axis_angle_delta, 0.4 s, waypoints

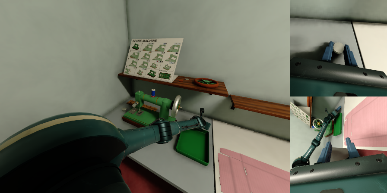R 502 -362 1031, 26 90 -35, 40 -44 -80, 39. L 776 203 822, 82 7 -57, 8 -100 0, 29. Base. Head 50 29. Camera 88 69 1356, 57 67 -48, 76 -65 0

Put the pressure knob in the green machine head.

right position: 0.0 0.0 0.0; rotation: 0.88 -0.48 0.02 0.2
left position: 0.0 0.0 0.0; rotation: -0.13 0.79 0.60 0.1; gripper: 1.7
base: 0.0 0.0 0.0
head: -0.1 0.0
